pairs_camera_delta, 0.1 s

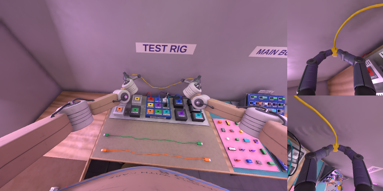R 382 -106 692, 53 -35 77, 28 -79 -55, 8, tips 0 -11 144, 0 14 146. L -123 -140 725, -21 -41 89, 46 76 46, 8, tips 0 12 144, 0 -13 145. Base. Head 0 48. Camera 1489, 0 -66 -75

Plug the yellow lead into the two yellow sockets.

R: position x=-51 y=+5 z=-3 rotation rx=-0.1 ry=-6.7 rz=+11.3 grip=-8 thumb thumb_x=+0 thumb_y=+24 thumb_z=-14 index index_x=+0 index_y=-39 index_z=-25 | L: position x=+11 y=+5 z=-3 rotation rx=+1.4 ry=+3.0 rz=-4.0 grip=-8 thumb thumb_x=+0 thumb_y=-31 thumb_z=-20 index index_x=+0 index_y=+47 index_z=-37 | base forward=+0 left=+0 turn_left=+0.0
